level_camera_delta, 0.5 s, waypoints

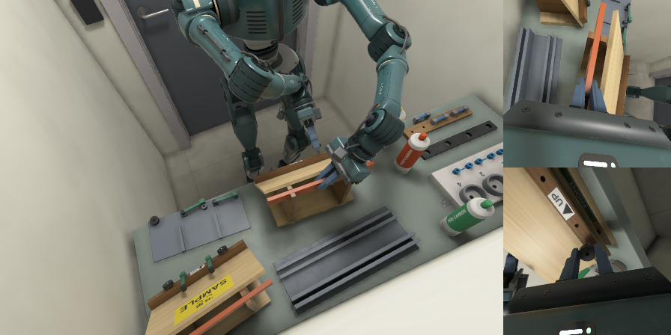R 141 756 528, 27 56 -78, 17 77 61, 28. L 121 649 331, -55 81 -18, -32 -1 95, 9. Base. Camera 842, -8 86 51, 100 10 0

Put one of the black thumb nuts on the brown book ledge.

R500500499469435591472 L500501499500500500491 B500500500
